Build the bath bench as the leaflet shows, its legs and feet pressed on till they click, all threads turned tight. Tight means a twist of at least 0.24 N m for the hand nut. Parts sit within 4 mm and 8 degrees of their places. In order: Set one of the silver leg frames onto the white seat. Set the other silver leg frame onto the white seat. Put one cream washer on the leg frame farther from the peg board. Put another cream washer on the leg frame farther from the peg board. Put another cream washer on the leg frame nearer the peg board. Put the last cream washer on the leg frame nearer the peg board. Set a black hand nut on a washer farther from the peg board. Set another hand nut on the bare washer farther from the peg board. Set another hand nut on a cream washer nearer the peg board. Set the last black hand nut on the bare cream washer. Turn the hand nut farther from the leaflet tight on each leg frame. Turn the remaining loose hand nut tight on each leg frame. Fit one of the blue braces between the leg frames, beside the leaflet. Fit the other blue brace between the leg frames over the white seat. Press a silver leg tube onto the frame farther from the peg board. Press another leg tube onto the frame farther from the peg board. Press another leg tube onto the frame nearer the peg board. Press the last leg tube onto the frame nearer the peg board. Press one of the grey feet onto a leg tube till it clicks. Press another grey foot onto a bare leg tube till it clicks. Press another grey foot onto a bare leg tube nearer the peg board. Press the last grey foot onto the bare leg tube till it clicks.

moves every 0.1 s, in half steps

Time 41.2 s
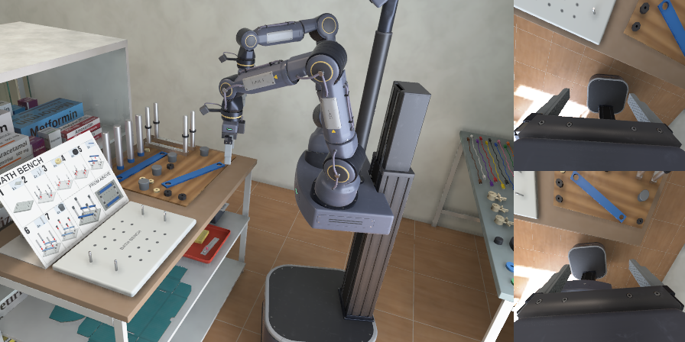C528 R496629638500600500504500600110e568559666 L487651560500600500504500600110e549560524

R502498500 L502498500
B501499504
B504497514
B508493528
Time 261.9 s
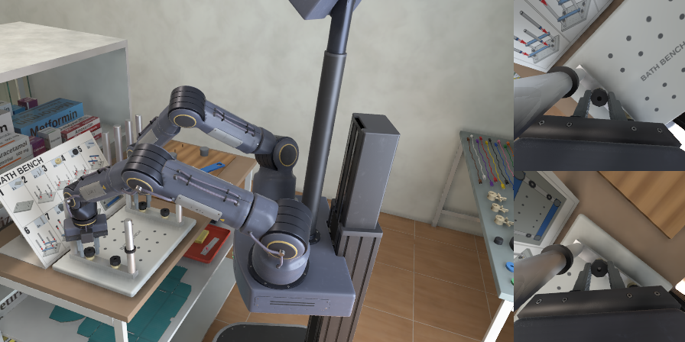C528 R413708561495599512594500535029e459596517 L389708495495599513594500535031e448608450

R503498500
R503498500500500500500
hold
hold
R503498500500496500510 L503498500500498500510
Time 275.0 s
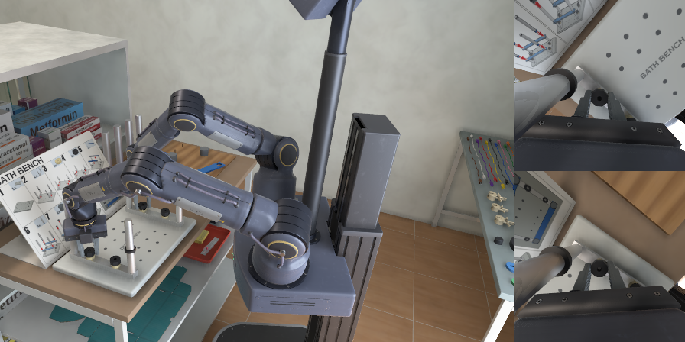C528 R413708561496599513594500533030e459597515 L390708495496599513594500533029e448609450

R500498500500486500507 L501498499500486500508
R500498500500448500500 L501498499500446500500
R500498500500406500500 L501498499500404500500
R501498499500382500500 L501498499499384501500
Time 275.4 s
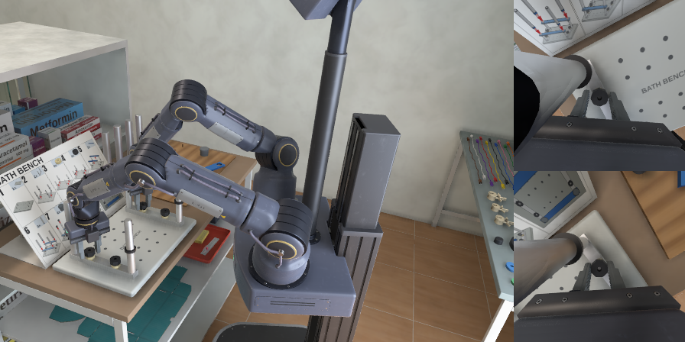C528 R413708561490599510570500571030e460592521 L390708494490599510569500572037e449606453

R501500499499374501500 L500500500499376501500
R501500499499378501500 L500498500500378500500
R501498499500378500500e505480596 L501498499501378501500
R501496499500376500500 L503498497501378501500
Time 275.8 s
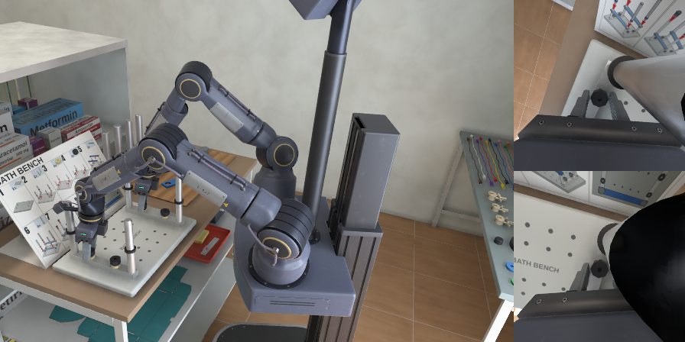C528 R413709560486599499490500599037e461585543 L389709495486599499490500599037e453602467

R501498499500386500500 L503498497500386500500
R503498500500426500500 L501498499500424500500
R503498497500472500500
hold
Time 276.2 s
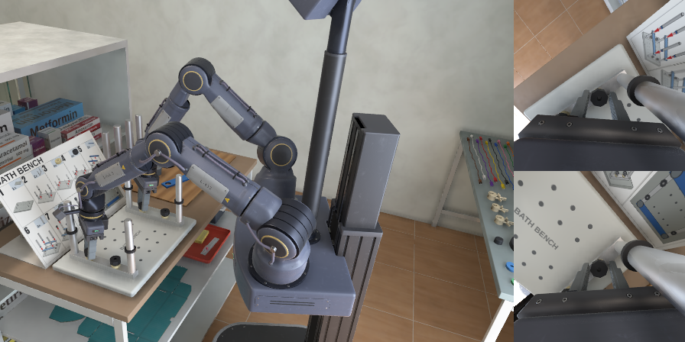C528 R413708560488599493448500585037e462584554 L389708495488599493448500585037e455604475

L503498497500500500500
hold
hold
R503498500500502500489 L501498499500504500489
R501498499500512500500 L501498499500514500500
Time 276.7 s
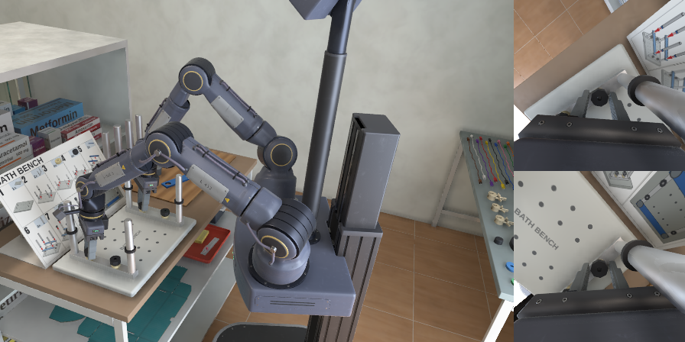C528 R413708560488599493448500586037e462584554 L389708494488599493449500586037e455604475

R501498499500554500500 L501500499500554500500
R501500499500596500500e492506424 L501500499500594500500
R501500499500616500500 L501500499500616500500
R500500500500620500500 L501500499500622500500
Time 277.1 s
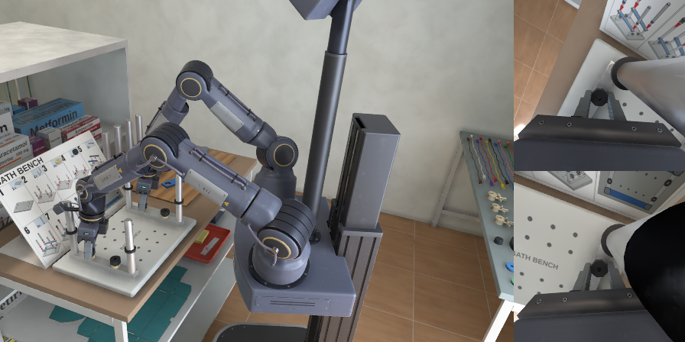C528 R413708561486599500503500600029e461585542 L389708495486599500502500600029e453602467

R503500500500622500500 L501500499500624500496
R503500500501624499496 L503500500501624499500
R503498500500624500500 L503500500501624499500
R503498500500618500500e492560409 L503500500500618500500
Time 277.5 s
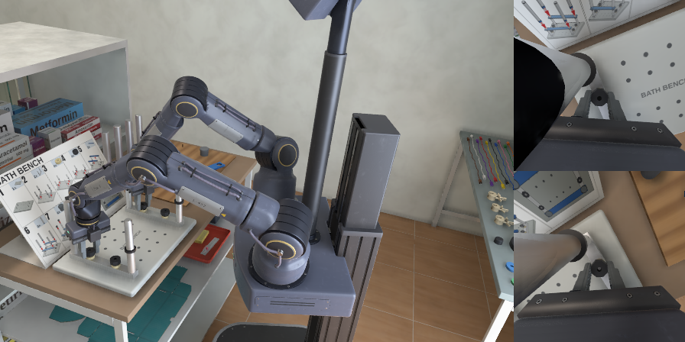C528 R413708561491599510578500562029e460592522 L390708495491599511578500562029e449606453

R500498500500576500500 L503500500500574500500
R500498500 L501498499500530500500
hold
hold
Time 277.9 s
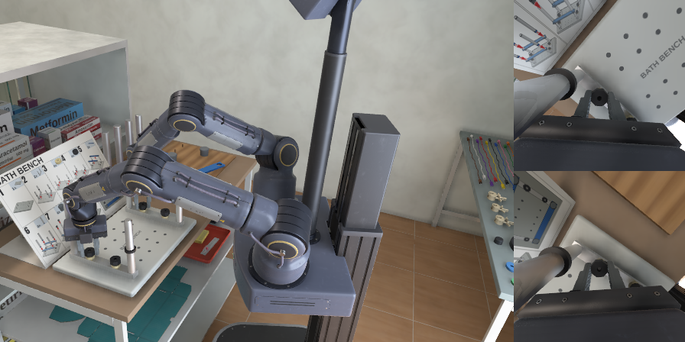C528 R413708561495599513594500533029e459597514 L390708495495599513595500533029e448609450

R500498500500496500510 L501498501500496500510
R500498500500486500508 L501498501500486500508
R500498500500448500500 L501498501500446500500
R500498500500406500500 L501498499500406500500
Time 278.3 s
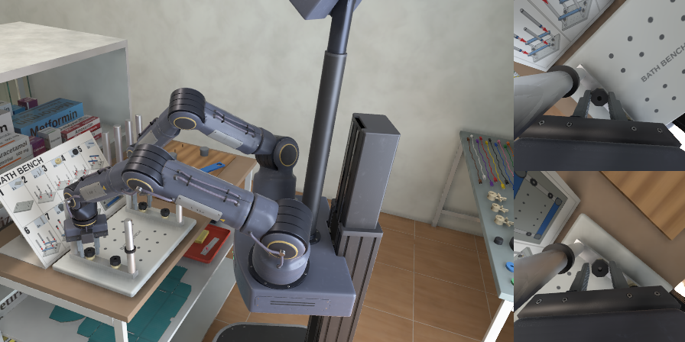C528 R413708560494599512589500546037e459595517 L389709495493599512588500547037e448608451

R503500500500382500500 L501498499500382500500
R503498500501378501500 L501498499500378500500
R501498499500378500500 L501498499500378500500
R501498499500376500500 L501498499500378500500e516498562
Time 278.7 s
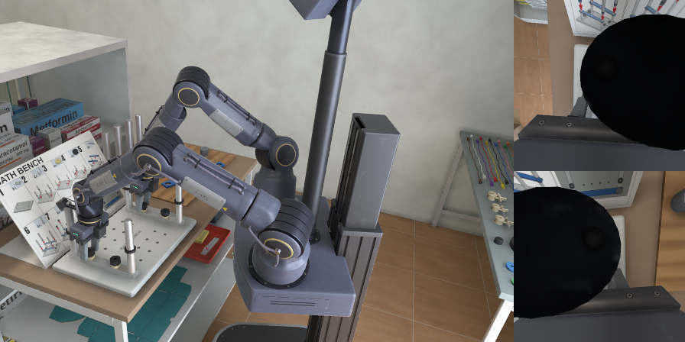C528 R413708560487599503524500597037e460586537 L389708494487599503524500597037e452603463

R501498499500376500500 L501500499499378501500
R501498499500384500500e503498578 L501500499499384501500
R501498499500428500500 L503498500501426501500
R503498497500472500500 L503498497501472501500
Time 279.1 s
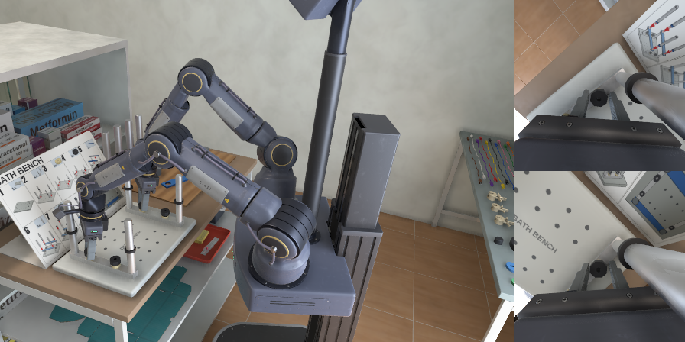C528 R413709561488599493451500587037e461584552 L389709495488599493451500587037e455604474

hold
L501498499500500500500
hold
hold
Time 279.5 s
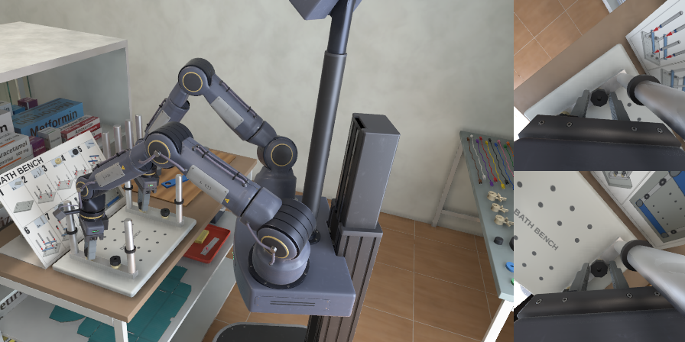C528 R413708560488599493449500586037e461584553 L389708495488599493449500586037e455604474

R501498499500504500487 L501498499500504500487
R501498499500510500500 L501498499500510500500
R501498499500528500500 L501498499500528500500
R501500499500546500500 L503500497500546500500
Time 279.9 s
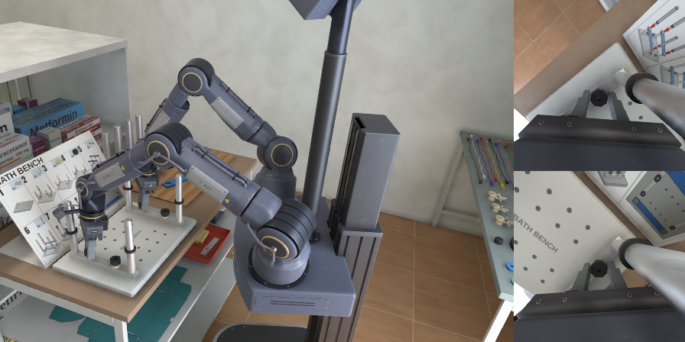C528 R413708560488599494457500590030e461584551 L389709495487599494457500590030e455604473

R500500500501556501500 L501498499500556500500
R500500500501556501500 L501498499500556500500
R500498500501558501494 L501498499500558500494
R501498499500558500500 L501498499500558500500
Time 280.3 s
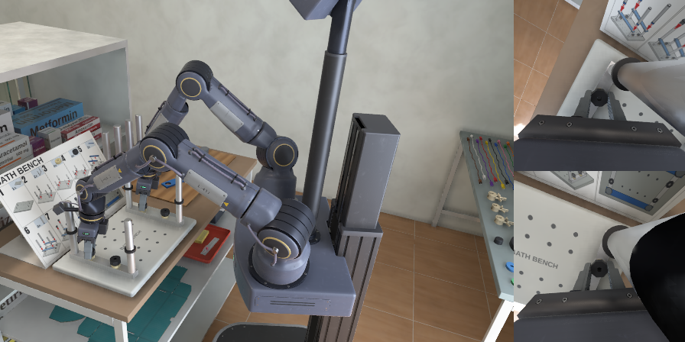C528 R413708560486599499496500600029e461585543 L389709495486599499496500600029e453603467

R501498499500558500500 L501498499500558500500
R501498499500558500500 L501498499500556500500
R501498499500558500500e495518443 L501498499500556500500
R501498499500558500500 L501498499500558500500
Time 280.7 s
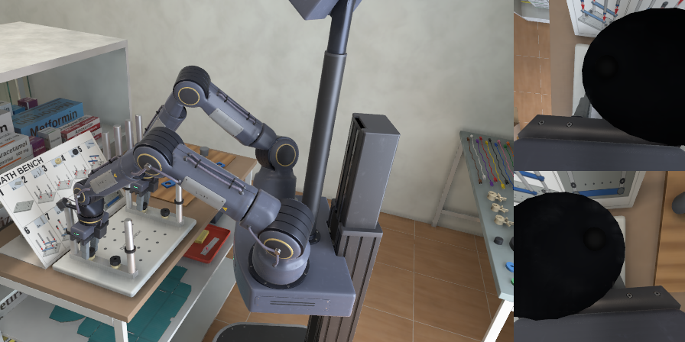C528 R413708561487599505537500593029e460587533 L389708495487599505536500593029e452603461

R501498499500556500500 L501498499500558500500
R501498499500554500500 L501498499500556500500
R501498499500498500500 L501498499500498500500
hold
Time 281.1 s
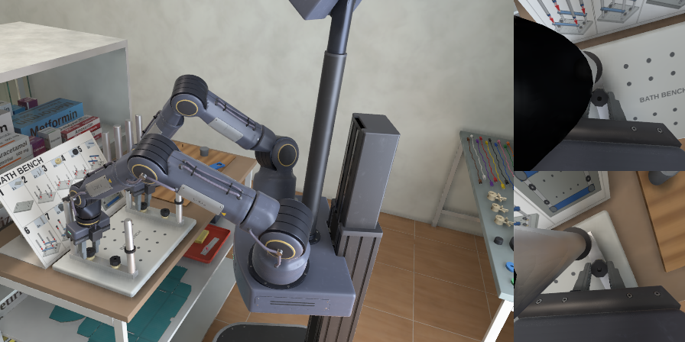C528 R413708560489599508560500580029e460589527 L389708495489599508559500580029e450604456

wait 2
R503498500
hold
L503498500500502500500
L503498503500510500500
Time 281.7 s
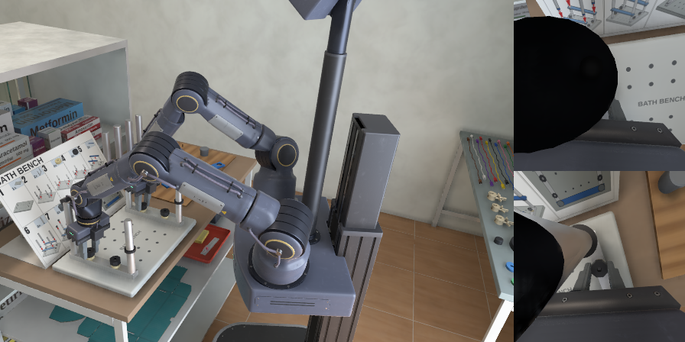C528 R413708560488599507555500584029e460589528 L389708495488599508554500584029e451604457

L503498503500512500500
hold
hold
R503498500500520500500
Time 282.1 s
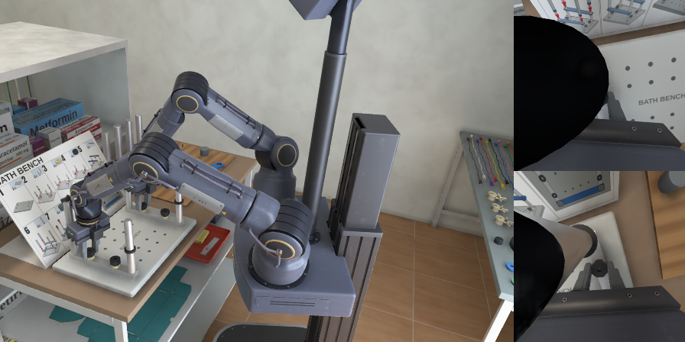C528 R413708561488599507555500584029e460589528 L389708495489599508557500582029e450604457

R501498501500542500500
R501498501500552500500
R501498501500552500500
R501498501500552500500
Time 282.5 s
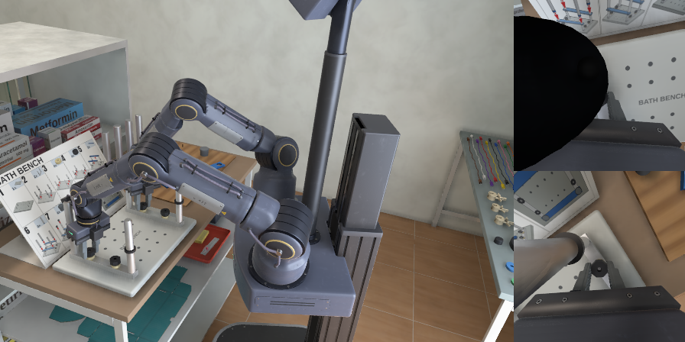C528 R413709561492599511579500562029e460592521 L389708495489599508557500582029e450604457

R501498501501550501500e496530459 L503498500
R501498501501532501500
hold
hold
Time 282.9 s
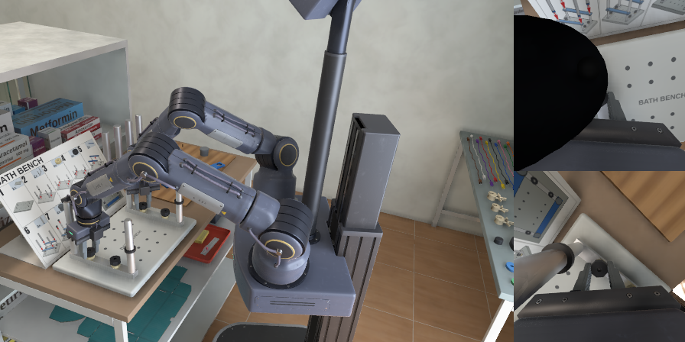C528 R413709561494599512591500542029e459596516 L389708495489599508558500582029e450604457

R501498501500500500510
R501498501500500500508
hold
hold
hold
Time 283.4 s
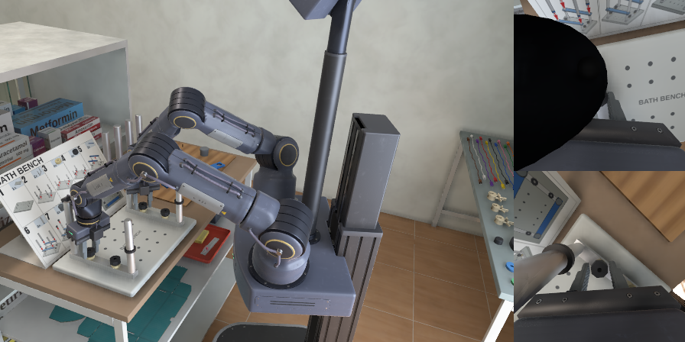C528 R413708561494599512591500541037e459596516 L389708495489599508558500582029e450604457

hold
R503498497500492500500
R501498499500454500500
R501500499500412500500
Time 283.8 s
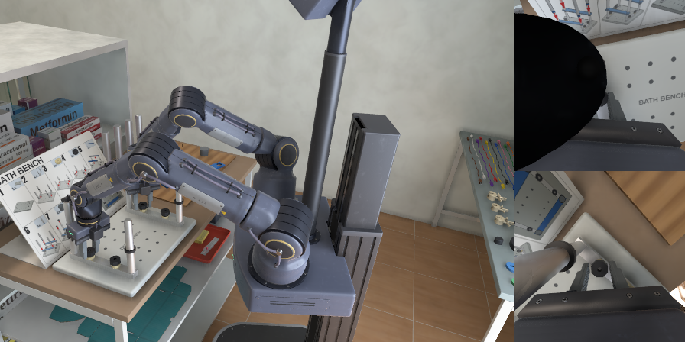C528 R413708561493599512585500552037e460594518 L389708495489599508558500581029e450604457

R501498501500386500500
R501498499500384500500
R501498499500382500500
R501498499500380500500e503482592
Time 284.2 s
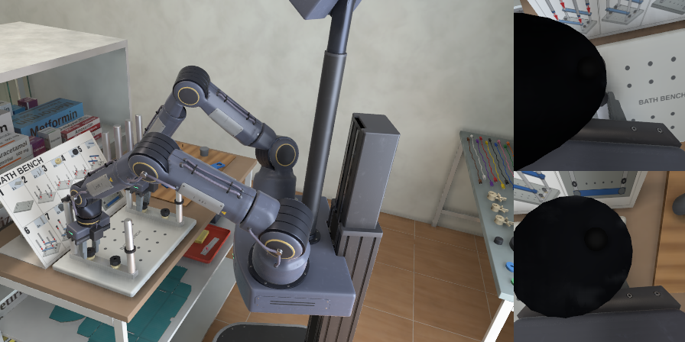C528 R413709561487599503520500598037e460586538 L389708495489599508558500581029e450604457

R501498499500382500500
R501498499499390501500
R501498499499430501500
R503498500500472500500
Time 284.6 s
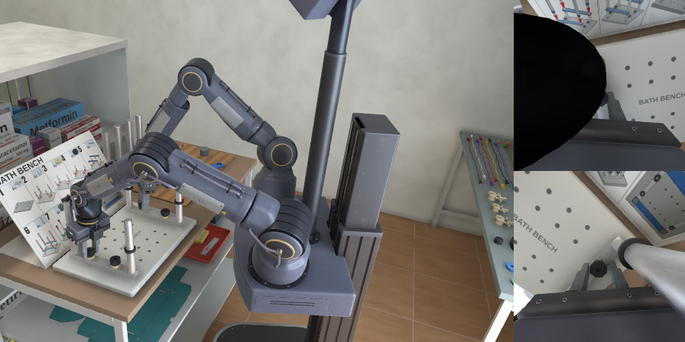C528 R413708561488599493454500589037e462584553 L389708495489599508558500581029e450604457

R503498497
hold
R503498500500502500487
R501498499500504500500
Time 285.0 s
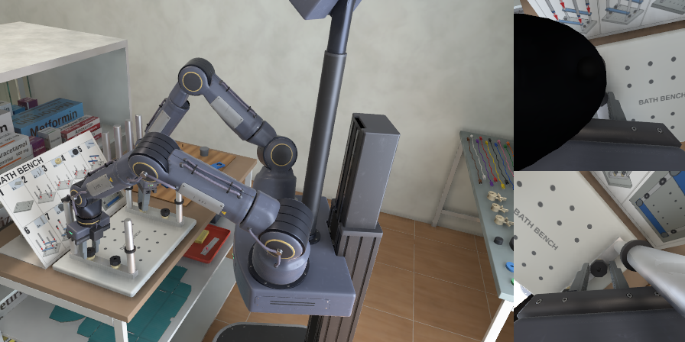C528 R413708561488599493449500586037e461584553 L389708495489599508558500581029e450604457

R501498499500508500500
R500498500501526501500
R500498500501546501500
R500498500500556500493
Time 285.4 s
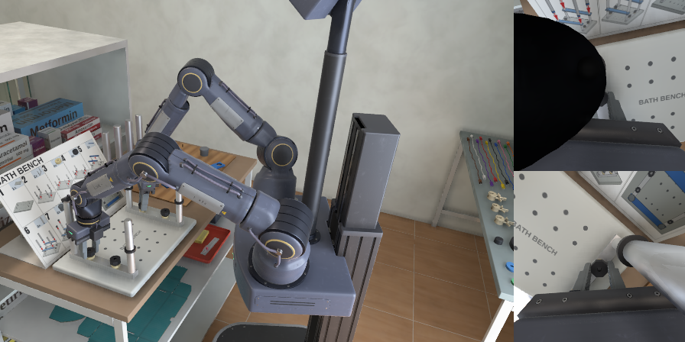C528 R413708560487599495465500594029e461584550 L389708495489599508558500581029e450604457

R500498500500558500500
R500498500500558500500e495508449
R500498500500558500500
R500498500500558500500
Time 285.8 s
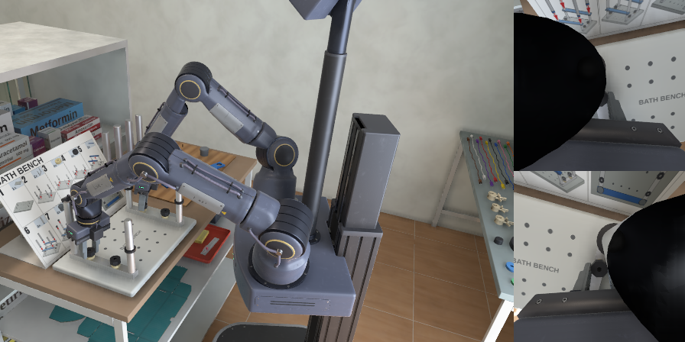C528 R413708561486599501506500600029e461585540 L389708495488599508558500581029e450604457

R500498500500556500500
R500498500500558500500
R500498500500558500500
R500498500501558501500
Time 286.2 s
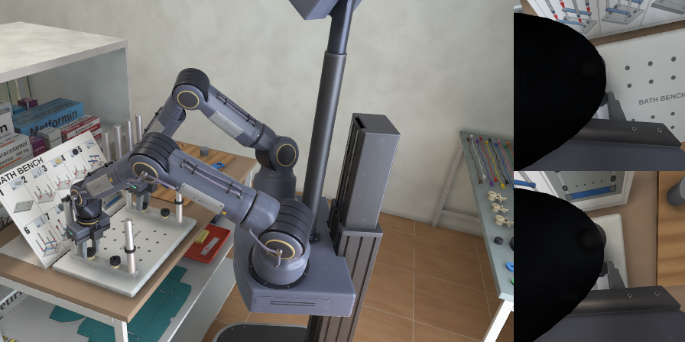C528 R413708561488599506546500589029e460588531 L389708495489599508558500581029e450604457

R500498500501558501500e496526448
R500498500501556501500
R500498500501556501500
R500498500501556501500
